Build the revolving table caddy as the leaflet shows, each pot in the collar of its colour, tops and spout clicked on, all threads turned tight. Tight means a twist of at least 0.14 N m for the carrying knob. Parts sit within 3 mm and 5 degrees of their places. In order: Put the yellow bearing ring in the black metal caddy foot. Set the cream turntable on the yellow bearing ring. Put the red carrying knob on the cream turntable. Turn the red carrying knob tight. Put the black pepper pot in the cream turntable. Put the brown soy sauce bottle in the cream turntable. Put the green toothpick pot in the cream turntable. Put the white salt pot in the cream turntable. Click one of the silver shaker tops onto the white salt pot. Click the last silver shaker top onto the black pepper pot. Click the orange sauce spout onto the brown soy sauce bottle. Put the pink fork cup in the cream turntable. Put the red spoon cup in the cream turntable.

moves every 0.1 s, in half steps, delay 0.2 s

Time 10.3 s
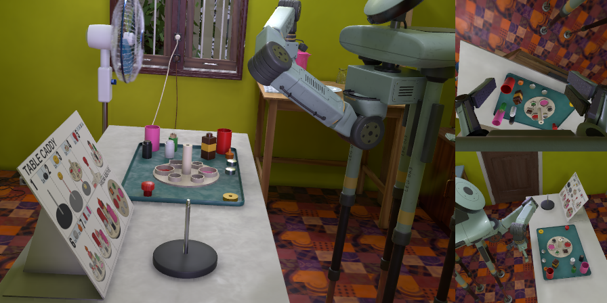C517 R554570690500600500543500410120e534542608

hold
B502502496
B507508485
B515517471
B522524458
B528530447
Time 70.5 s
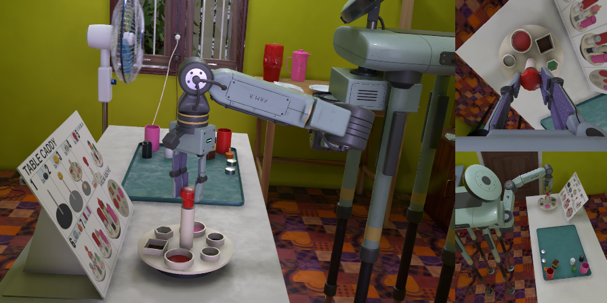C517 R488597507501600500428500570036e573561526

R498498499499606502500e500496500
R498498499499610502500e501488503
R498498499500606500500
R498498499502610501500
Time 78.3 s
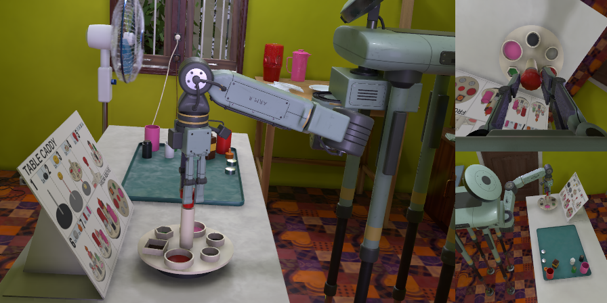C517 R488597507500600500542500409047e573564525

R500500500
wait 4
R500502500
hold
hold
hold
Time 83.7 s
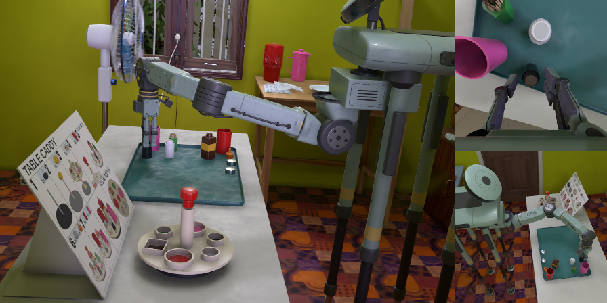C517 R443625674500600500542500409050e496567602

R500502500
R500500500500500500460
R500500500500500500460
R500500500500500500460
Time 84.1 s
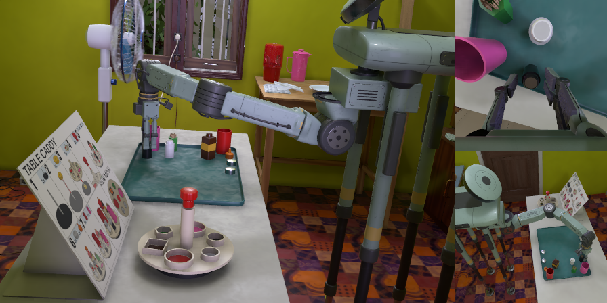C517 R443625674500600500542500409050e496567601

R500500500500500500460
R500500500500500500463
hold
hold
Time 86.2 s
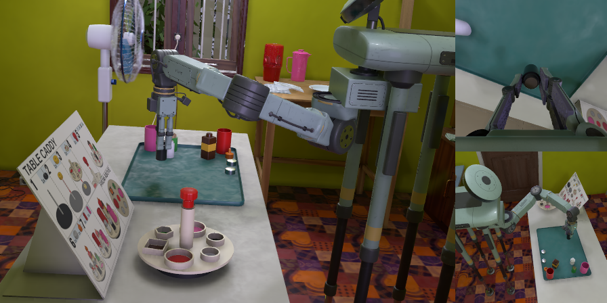C517 R462610624499600500545501411032e523556553

R539494393
R538494397500498500500e579500443
R538496397
R538494395499498497500
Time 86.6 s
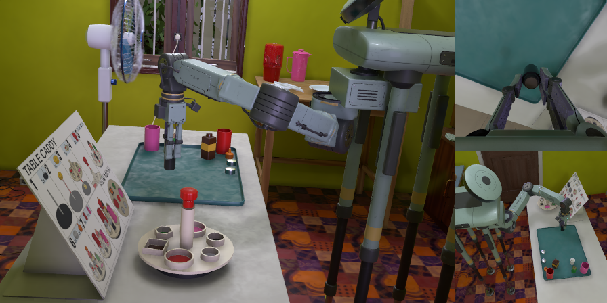C517 R471608601500600500546501411032e540557538

R538494395499498497500
R538494397498498499500
R538494397498498499500
R537494394
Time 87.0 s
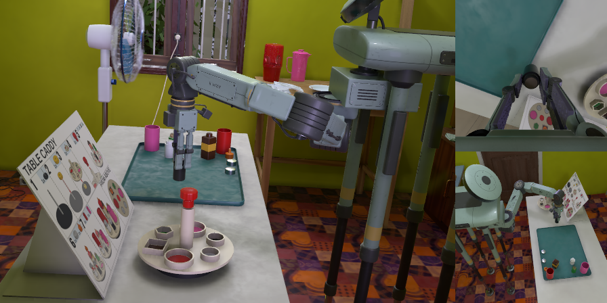C517 R480607578500600500548501412032e558560529

R536494396500498500500
R537494399500496500500
R538494395
R538496395e560506493
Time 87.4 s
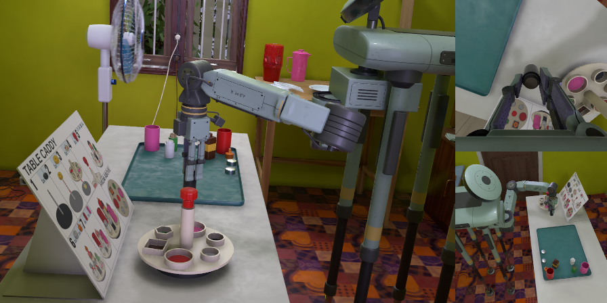C517 R488606555499600500549501413032e574563525

R538498397498498499500
R538500397
R535506398498498499500e547484506
R534512402e540480507
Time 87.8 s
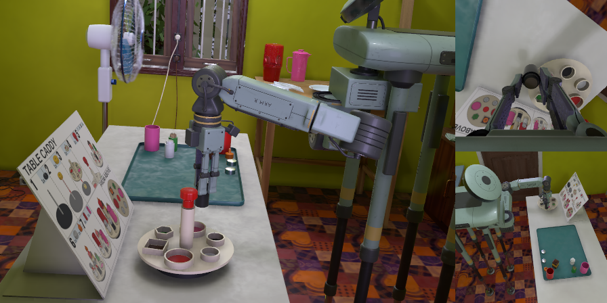C517 R497605533499600500550501414032e586566524

R526516431498498499500
R517524457
R507518481
R501506496500500500500
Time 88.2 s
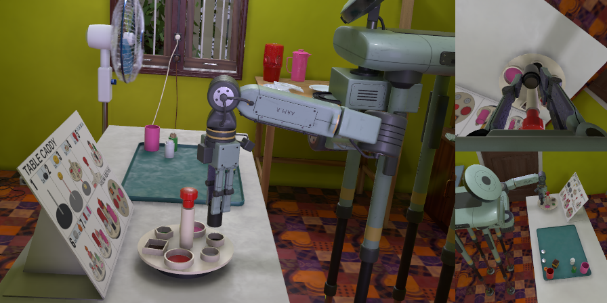C517 R504609514500600500551500414032e593565524

hold
hold
hold
R497508501
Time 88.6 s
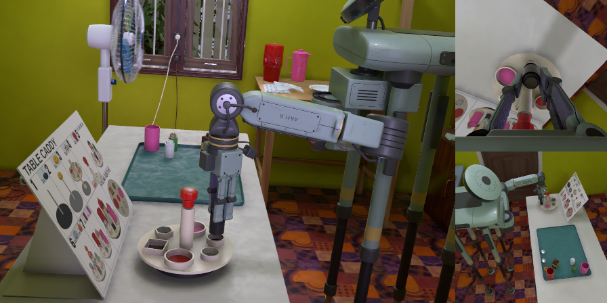C517 R505610513500600500551500414032e593565524

R497518501
R499522502
R500520500
R500518500
R500518500
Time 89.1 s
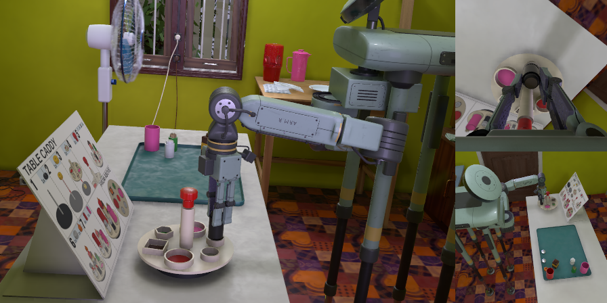C517 R504613514500600500551500414032e593567524

hold
R500502500
hold
hold
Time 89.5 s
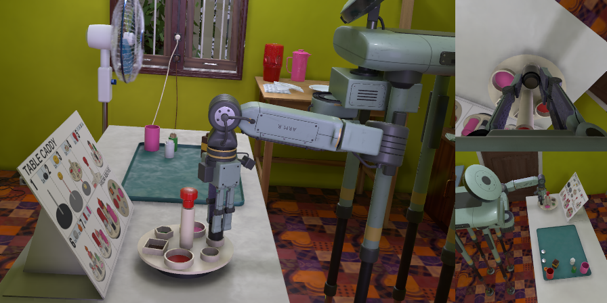C517 R504616514500600500551500414032e593568523

R500500500500500500512
hold
hold
hold
hold
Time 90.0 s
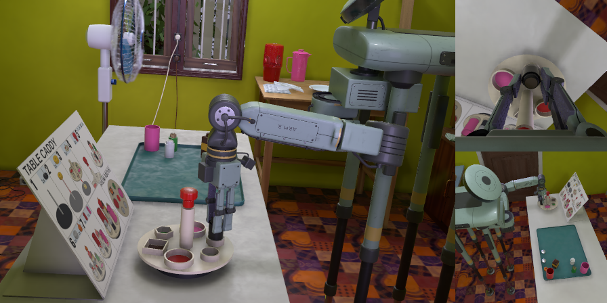C517 R504616514500600500551500414044e593568523

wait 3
R501478503
R501456511500496500500
R498452544500486500500
R496462579500476500510
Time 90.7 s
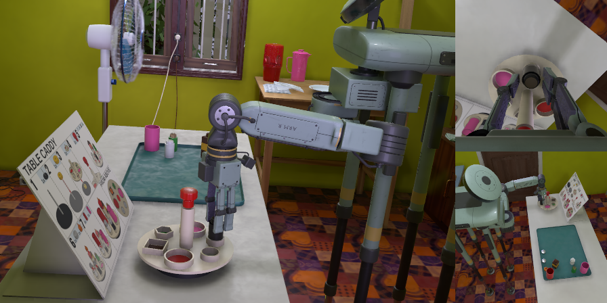C517 R504613514500600500552500414044e593566524

R496474598500470500500
R498484605500466500500
R498494609503466499500e490464511
R497498607503466499500
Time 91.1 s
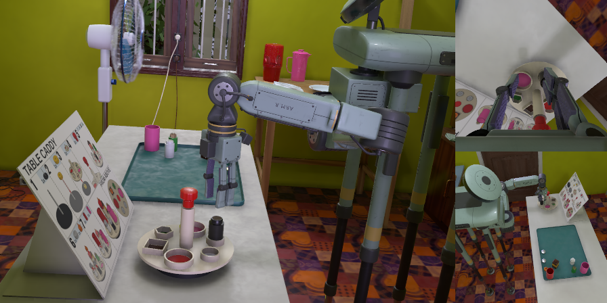C517 R503606532500600499567500426053e592559526

R495500606502466501500
R495500606502466501500e464498500
R497500607502466501500e452506498
R496502609502466501500e444510497
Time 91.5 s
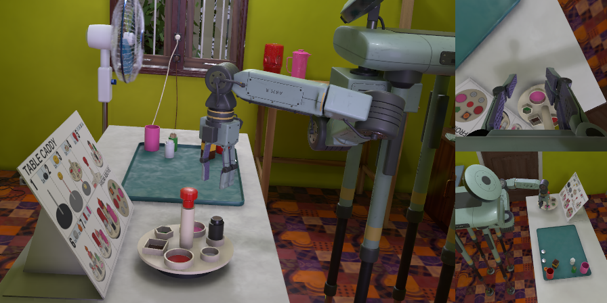C517 R502605555500600499584500446054e586553528

R495502606502468501500e437500504
R496502609503466499500e428502507
R497500607503466499500e425496514
R496500609502466501500e414500521
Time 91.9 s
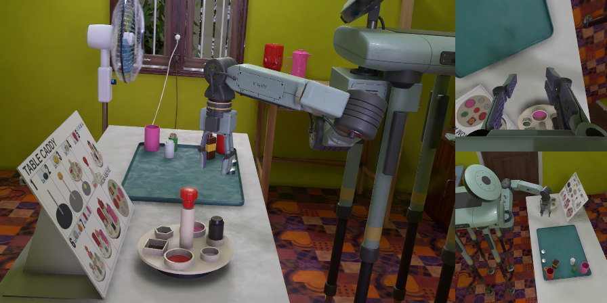C517 R501605579500600499595500469054e573554528

R495500606500466500500e407506523
R496502609502466501500e406502533
R495502606502466501500e410498541
R498500605502466501500e407500548
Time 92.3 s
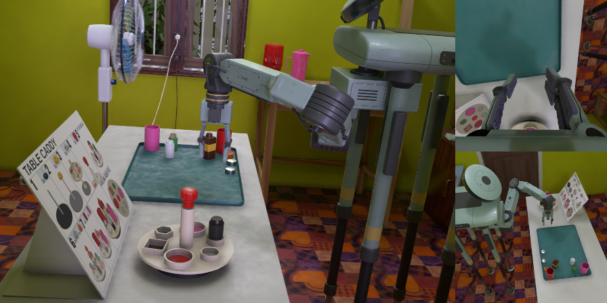C517 R499605606500600499600500498054e553553534

R497500607502466501500e402506557
R494502608502466501500e399516565
R494502608502466501500e409508574
R496500609502466501500e417502581
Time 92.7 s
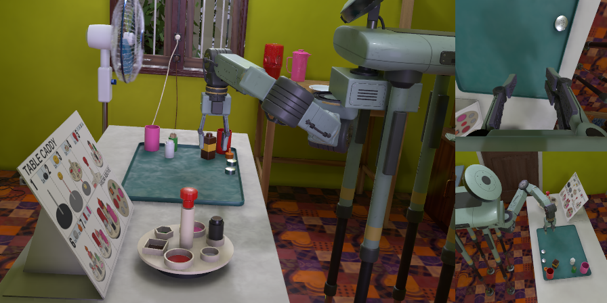C517 R498605626500600499598500520054e531554546

R497500607502466501500e426502586
R496502609502466501500e434496592
R495502606502466501500e440504594
R495500606502466501500e448502596
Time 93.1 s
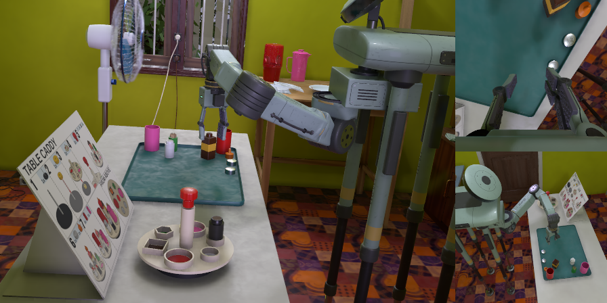C517 R497606650500600500590500545054e514554565

R496504604502466501500e460496598
R495504600501468503500e460512596
R497508577502474501500e469520576
R497510552502482501500e485508550
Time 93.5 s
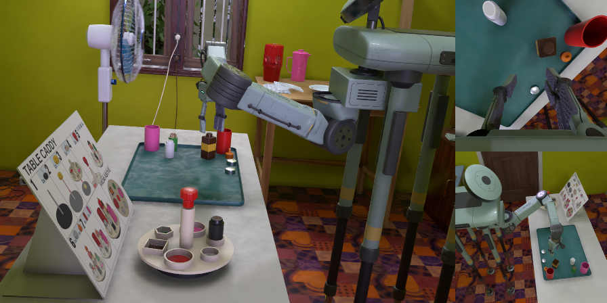C517 R496606673500600500575500566054e503555586

R498506525
hold
hold
hold
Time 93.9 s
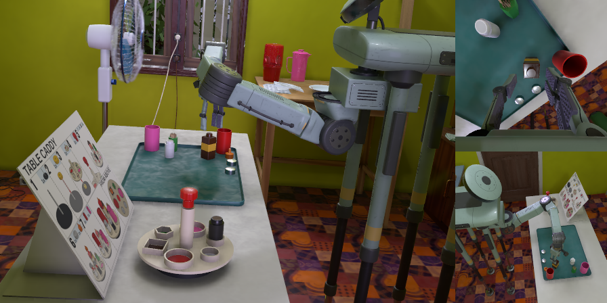C517 R496608683500600500568500574054e501556593

hold
R497522501
R497542501
R497552501
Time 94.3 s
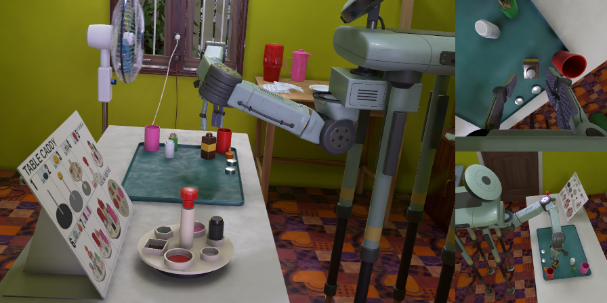C517 R495608683500600500568500573054e501557593

R500552500500498500500
R500538500
R500520500500500500500
hold
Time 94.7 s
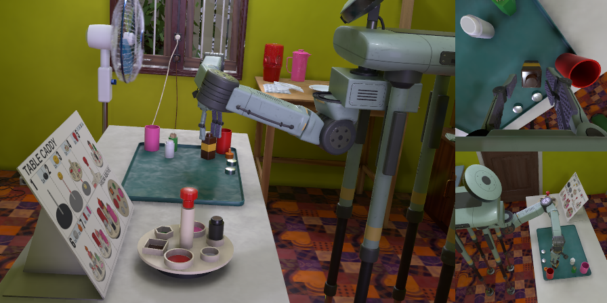C517 R495619683500600500567500574054e500561593

hold
R500500500500500500460
R500500500500500500460
R500500500500500500460
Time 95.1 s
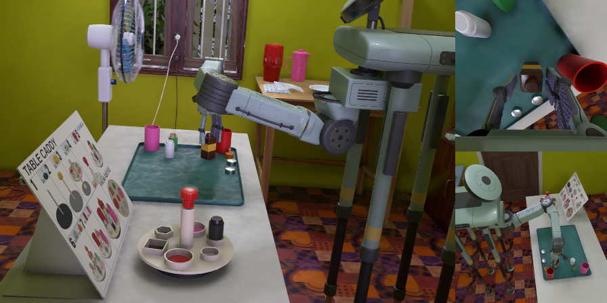C517 R495621683500600500568500574052e499561593

R500500500500500500460
R500500500500500500460
R500500500500500500490
R500500500500500500490
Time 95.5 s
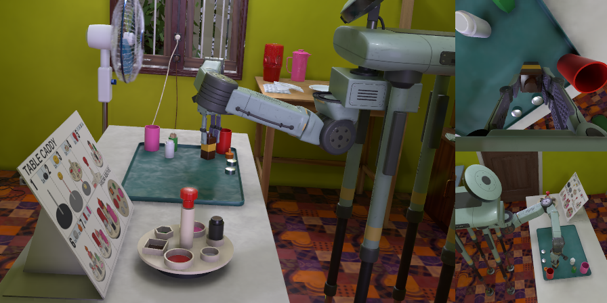C517 R495621683500600500568500574038e499561593

R500500500500500500490
hold
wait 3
R500476500
R498454493
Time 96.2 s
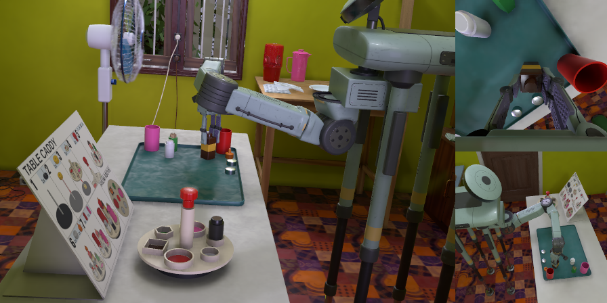C517 R495620683500600500568500574037e499561593

R493442466500496500500
R488444437500494500500
R484460412500492500500
R481482400500490500500
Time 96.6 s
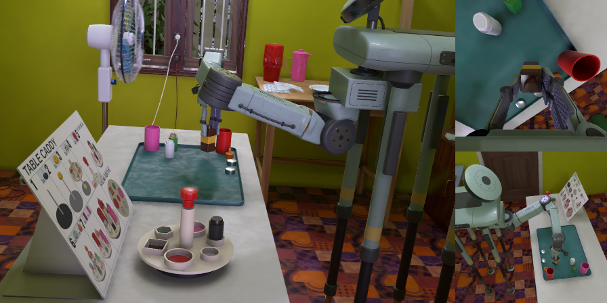C517 R493608673499600500565500576037e503556586

R479492395499490497500e534516408
R479494395499490497500
R481494396498492499500
R482494394498490499500
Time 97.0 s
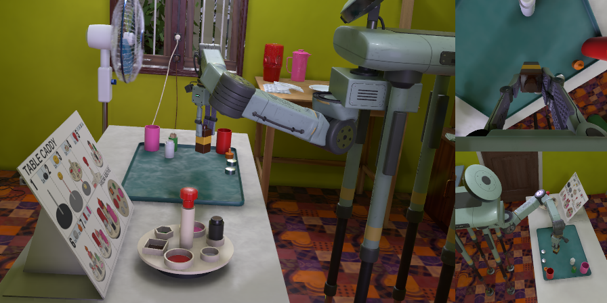C517 R490607653500600501560499580037e511558566

R480494398500490500500
R479496395498490499500
R481496396498490499500
R481494396498490499500
